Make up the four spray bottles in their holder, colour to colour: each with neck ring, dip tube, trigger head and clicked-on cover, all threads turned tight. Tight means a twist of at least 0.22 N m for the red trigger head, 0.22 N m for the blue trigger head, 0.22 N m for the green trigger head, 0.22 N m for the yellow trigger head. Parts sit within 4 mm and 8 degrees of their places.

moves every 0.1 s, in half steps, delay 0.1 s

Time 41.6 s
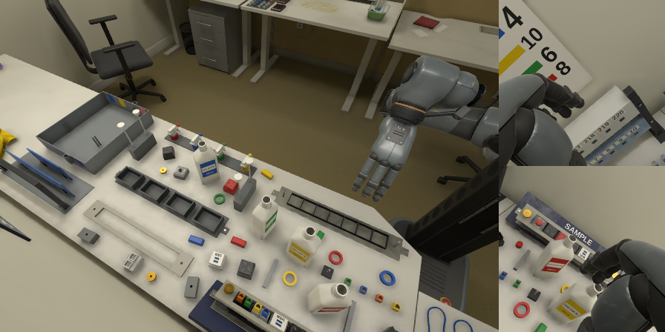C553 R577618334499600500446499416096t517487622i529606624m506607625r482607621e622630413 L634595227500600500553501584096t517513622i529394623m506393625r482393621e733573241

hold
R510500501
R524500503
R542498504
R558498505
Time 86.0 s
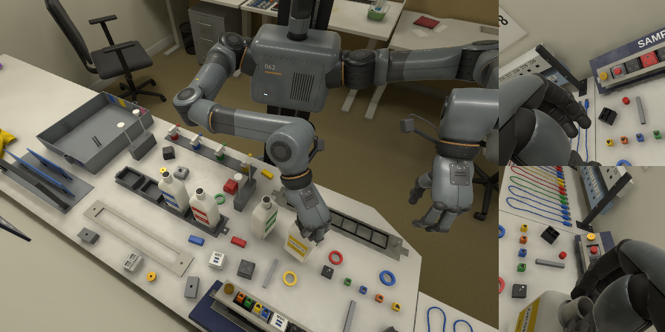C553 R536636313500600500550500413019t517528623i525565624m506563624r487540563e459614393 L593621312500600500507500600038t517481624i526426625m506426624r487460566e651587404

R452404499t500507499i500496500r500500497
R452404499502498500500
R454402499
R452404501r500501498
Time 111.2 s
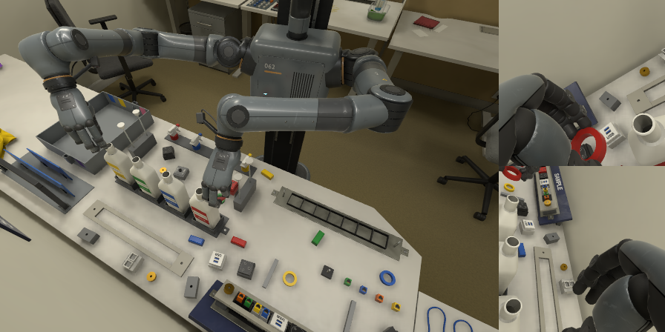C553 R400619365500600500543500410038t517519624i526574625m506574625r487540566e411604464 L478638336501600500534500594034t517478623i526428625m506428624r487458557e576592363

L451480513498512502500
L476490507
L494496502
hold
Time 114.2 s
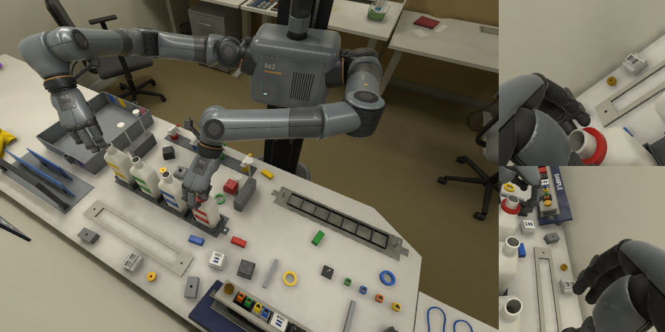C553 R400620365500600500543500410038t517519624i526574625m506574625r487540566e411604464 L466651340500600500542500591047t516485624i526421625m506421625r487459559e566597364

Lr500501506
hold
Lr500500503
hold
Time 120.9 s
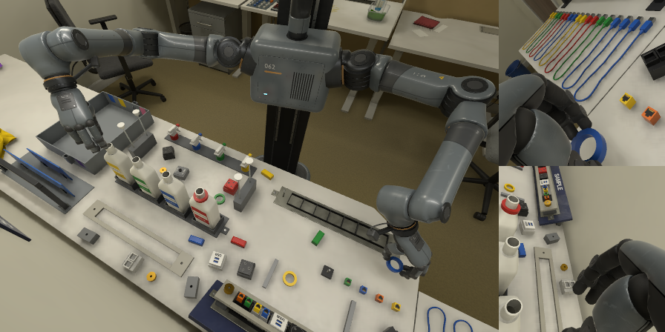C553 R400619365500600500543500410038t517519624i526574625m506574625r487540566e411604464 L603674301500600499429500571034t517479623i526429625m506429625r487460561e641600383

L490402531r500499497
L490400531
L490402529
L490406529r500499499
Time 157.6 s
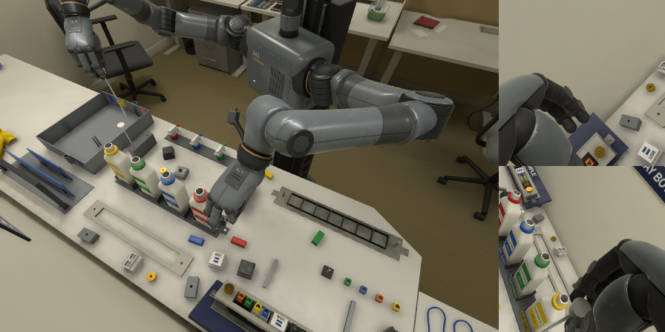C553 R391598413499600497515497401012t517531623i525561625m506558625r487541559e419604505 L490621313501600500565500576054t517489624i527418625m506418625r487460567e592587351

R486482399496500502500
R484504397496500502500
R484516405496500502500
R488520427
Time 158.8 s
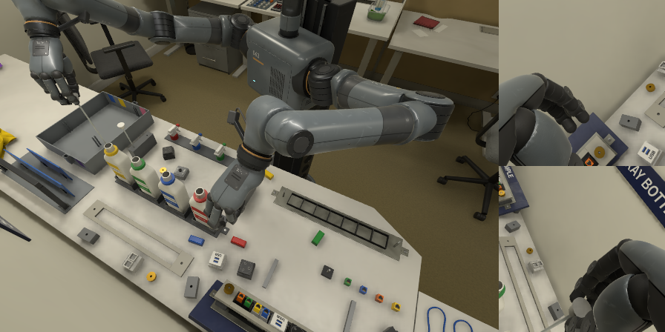C553 R386598382498600494515494401012t517531623i525561625m506558625r487542558e423596473 L490621313501600500565500576054t517489624i527418625m506418625r487460567e592587351

hold
R500498500
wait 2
R502514502
R502530502498500502500
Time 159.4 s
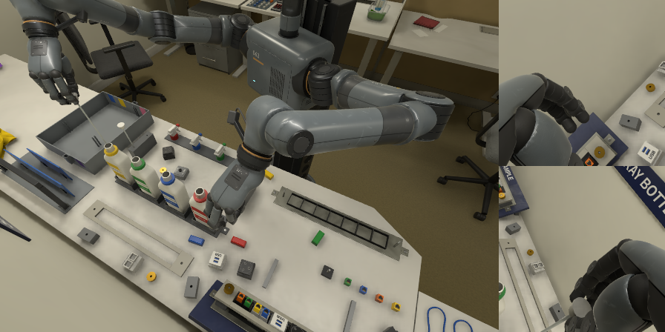C553 R386598382500600494515494401012t517531623i525561625m506558625r487542558e424595472 L490621313501600500565500576054t517489624i527418625m506418625r487460567e592587351

R500544504
R498556502e488532527
R498576500
R500594500
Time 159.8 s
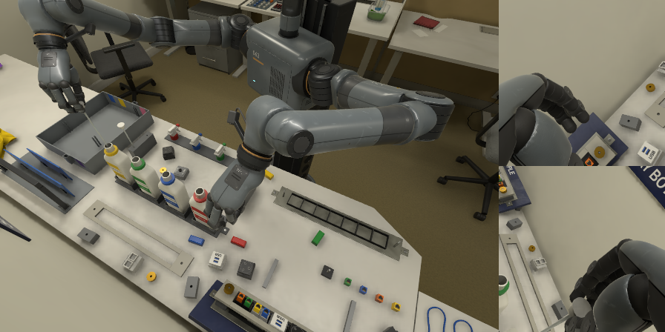C553 R386607383499600493515493401012t517531623i525561625m506558625r487542558e421601477 L490621313500600500565500576054t517489624i527418625m506418625r487460567e592587351

R500604500
R500598500
R500578502
R502552502
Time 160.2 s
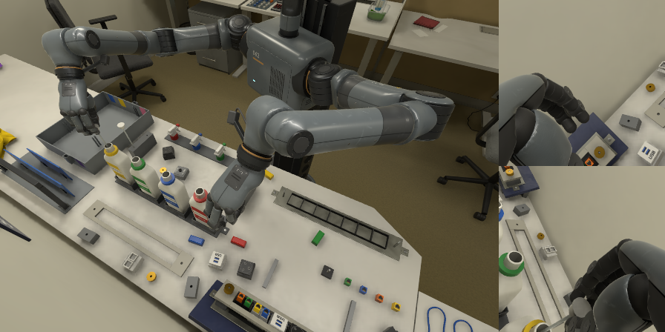C553 R386628382499600493515493401012t517531623i525561625m506558625r487542558e419614482 L490621313501600500565500576054t517489624i527418625m506418625r487460567e592587351

R502526500
hold
R500500500
hold
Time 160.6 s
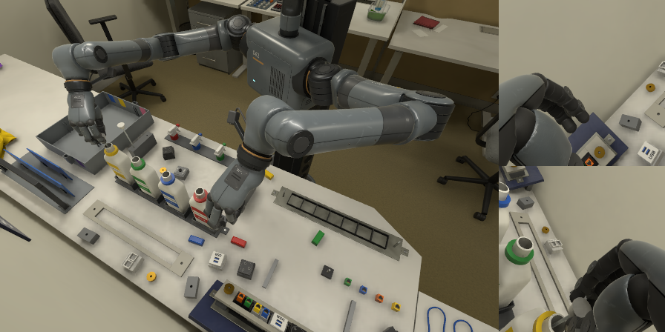C553 R386635383499600493515493401012t517531623i525561625m506558625r487542558e419618484 L490621313500600500565500576054t517489624i527418625m506418625r487460567e592587351

R500502502
R500514502
R500526504
R502530504
R500528502
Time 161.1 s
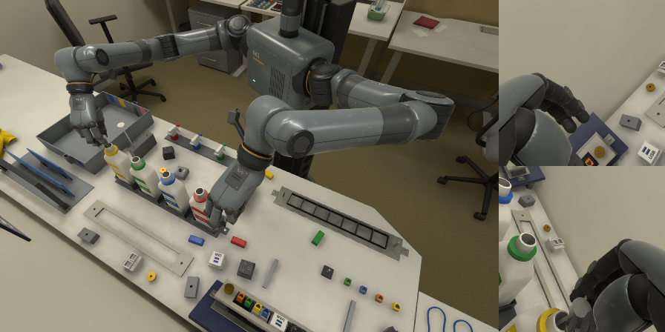C553 R386638383499600493515493401012t517531623i525561625m506558625r487542558e419619485 L490621313500600500565500576054t517489624i527418625m506418625r487460567e592587351

R500518500
hold
hold
hold
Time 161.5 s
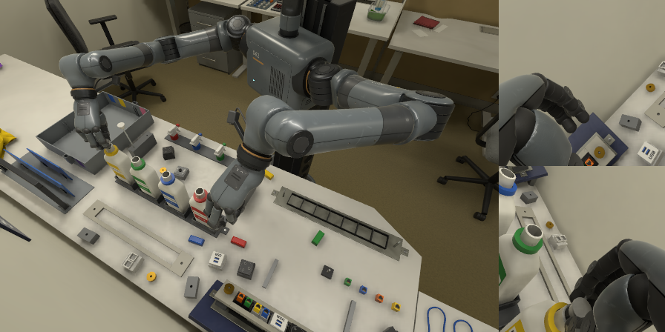C553 R386642383499600493515493401012t517531623i525561625m506558625r487542558e420621486 L490621313501600500565500576054t517489624i527418625m506418625r487460567e592587351

Rt501503499i500498499m500498499
Rt499500500i500499500m500499500
Rt500499500i500501500m500501500
Rt500499500i500502500m500502500
Rt500498500i500503500m500503500
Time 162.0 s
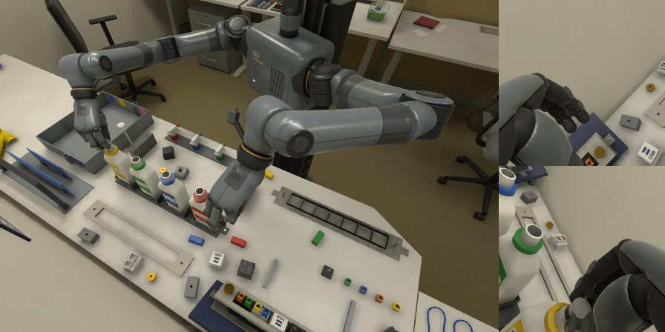C553 R386642383499600493515493401014t517530623i525562625m506559625r487542558e420621486 L490621313501600500565500576054t517489624i527418625m506418625r487460567e592587351

Rt500497500i500503500m500503500
Rt500492500i501508500m500512500r500499503
Rt500491500i501509500m500512500r500499505
Rt500494500r500498506
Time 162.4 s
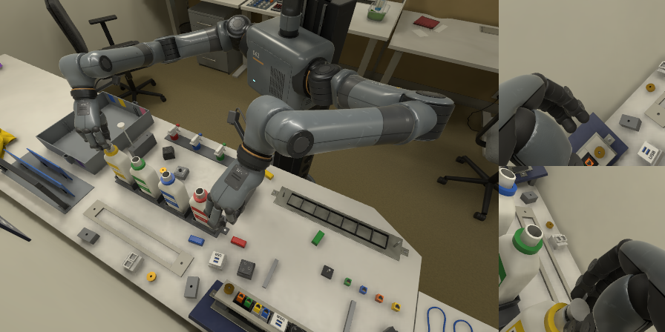C553 R387642383499600493515493401023t517526623i525566625m506564625r487542558e420621486 L490621313501600500565500576054t517489624i527418625m506418625r487460567e592587351

Rr500499505
Rr500500504
hold
hold
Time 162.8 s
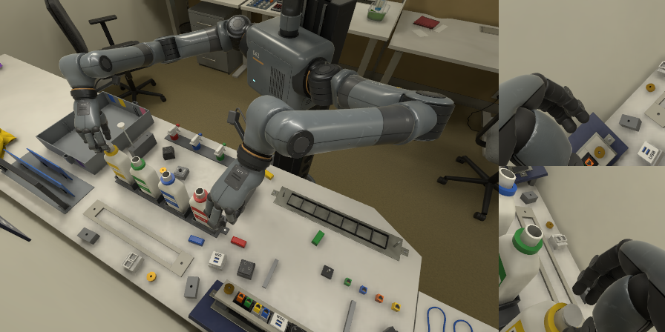C553 R387642383499600493515493401037t516520623i526573625m506573625r487540565e420621486 L490621313501600500565500576054t517489624i527418625m506418625r487460567e592587351

Rr500500501
hold
hold
R498490506
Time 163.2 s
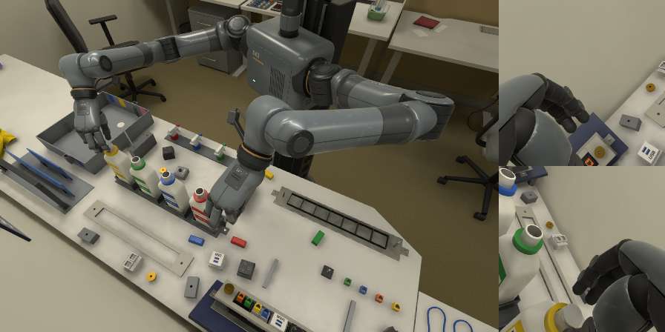C553 R387642383499600493515493401037t516520623i526573625m506573625r487540567e420621486 L490621313501600500565500576054t517489624i527418625m506418625r487460567e592587351

R499474516502500500500
R496468542504500500500e494480532
R494476576506500498500
R492490601506500498500
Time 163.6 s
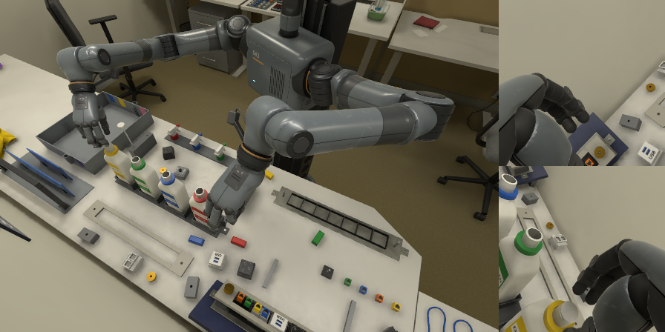C553 R386638387499600494515494401037t516520623i526573625m506573625r487540567e419619489 L490621313501600500565500576054t517489624i527418625m506418625r487460567e592587351

R490504607506500498500
R491516593506500498500
R494524564506500498500
R498522536
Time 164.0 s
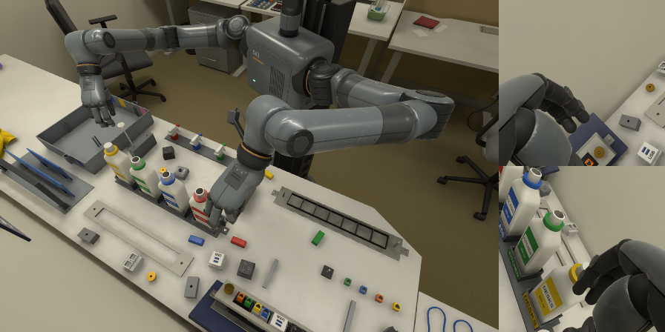C553 R384638409500600498514498401037t516520623i526573625m506573625r487540567e419619506 L490621313500600500565500576054t517489624i527418625m506418625r487460567e592587351

hold
R500502502
hold
hold
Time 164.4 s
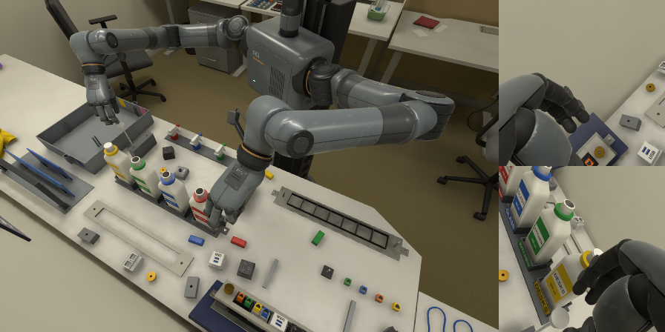C553 R384641413500600500514500401037t516520623i526573625m506573625r487540567e420620510 L490621313501600500565500576054t517489624i527418625m506418625r487460567e592587351

R504520500
R506540500
R504548500
R502542500
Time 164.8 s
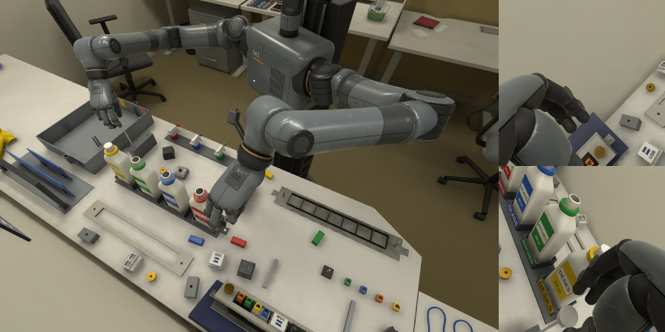C553 R385646413500600500515500401037t516520623i526573625m506573625r487540567e420622511 L490621313500600500565500576054t517489624i527418625m506418625r487460567e592587351

R502526500
hold
hold
R500500500
Rt500503500i500497500m500496499
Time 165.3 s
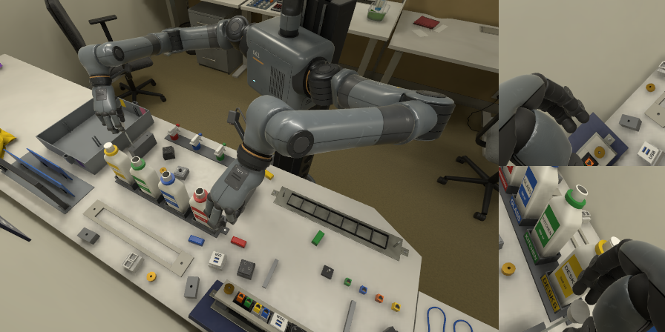C553 R385651413500600500515500401037t516520623i526573625m506573625r487540567e421624512 L490621313500600500565500576054t517489624i527418625m506418625r487460567e592587351

R500502500t500505500i500495500m500494499
R500504500
R500506500t500504500i500495500m500496500
Rt500504500i500495500m500496500
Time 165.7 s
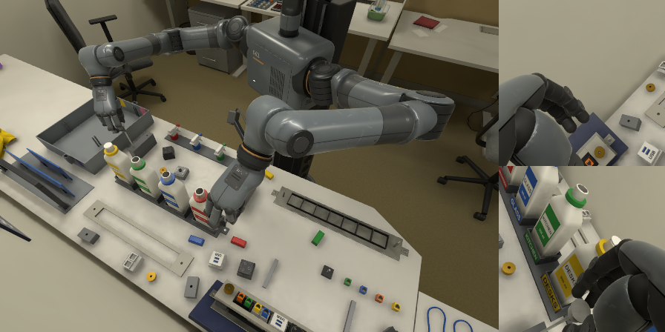C553 R385652413500600500515500401028t517524623i526569625m506568624r487540567e421625512 L490621313501600500565500576054t517489624i527418625m506418625r487460567e592587351

R500502500i500495500m500496500
Rt500504500i500495500m500496500
Rt500504500i500495500m500496500
Rt500504500i500495500m500496500
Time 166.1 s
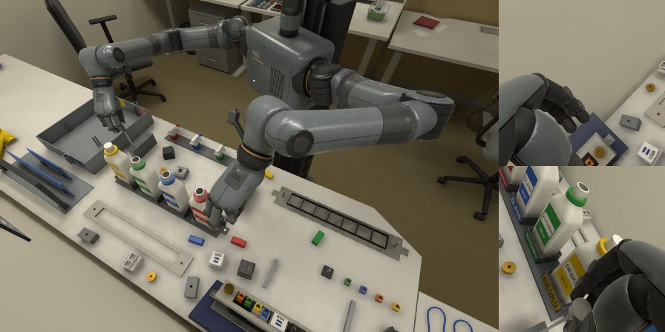C553 R385652413500600500515500401018t517528623i525563625m506563624r487540567e421625512 L490621313501600500565500576054t517489624i527418625m506418625r487460567e592587351

Rt500502500i500499500m500496500
R500496500t500499500m500496501
R500478500t501501499i500498499m500501500
R500456500t501506499i500496499m500500499r500500499
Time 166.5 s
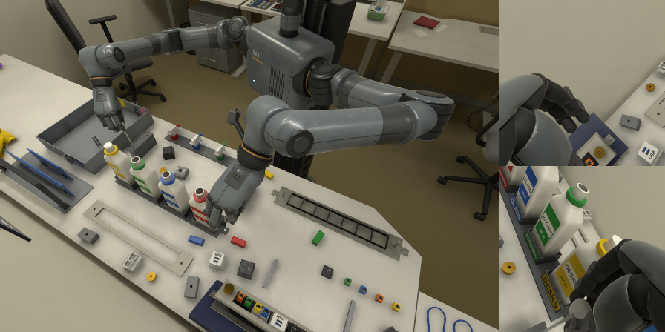C553 R385651413500600500515500401016t516528624i525562625m506559625r487540567e421625512 L490621313501600500565500576054t517489624i527418625m506418625r487460567e592587351

R502428500t501507499m500500499r500500497e494466492
R504408496t500505499
R509400485m500498499r500500497
R516402473498500500500t500504499i500496499r500500497
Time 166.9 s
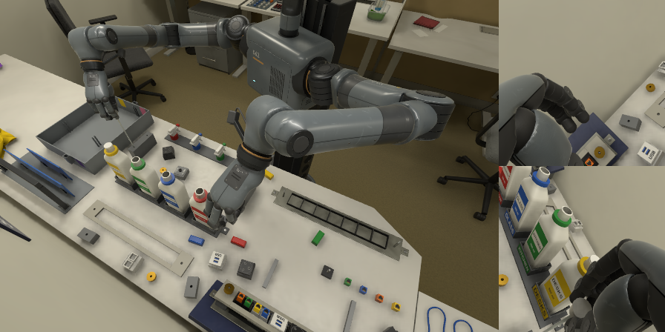C553 R385635413500600500514500401014t516531623i525561625m506560624r487541564e419619510 L490621313501600500565500576054t517489624i527418625m506418625r487460567e592587351

R526406460
R533414450498500502500r500501498
R537420442496500502500
R538424438
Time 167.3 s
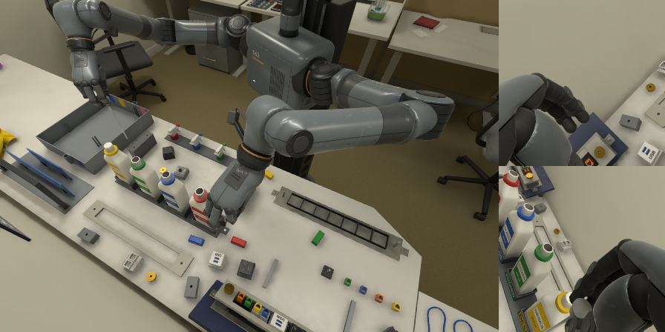C553 R391615403499600498515498401013t516530623i525561625m506560624r487541561e418611500 L490621313501600500565500576054t517489624i527418625m506418625r487460567e592587351

R540426438498500500500
R542428437496500500500
R544438431e515456441
R548450425496500502500
